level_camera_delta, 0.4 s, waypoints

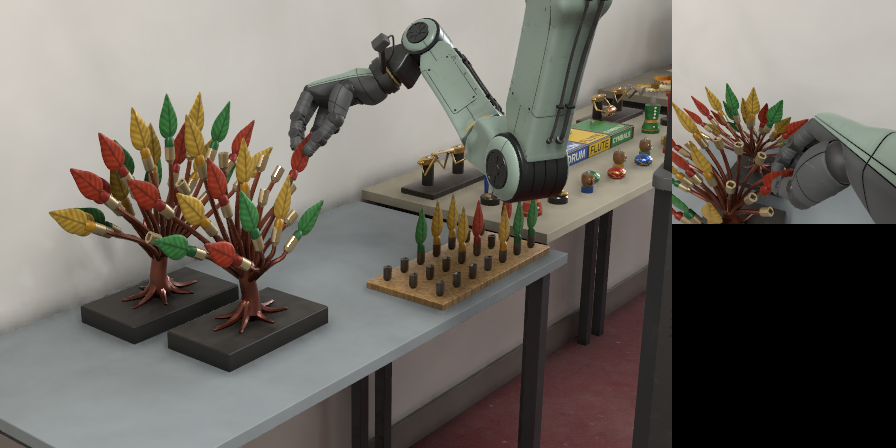R -55 486 1807, -44 77 -46, -76 -4 65, 0, tips 20 45 148, 30 65 150, 8 63 149, -14 51 67. Camera 780, 0 33 94, 100 1 0

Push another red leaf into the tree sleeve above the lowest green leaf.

R498505495502495506500t500508498i499496499m500497498r500501499
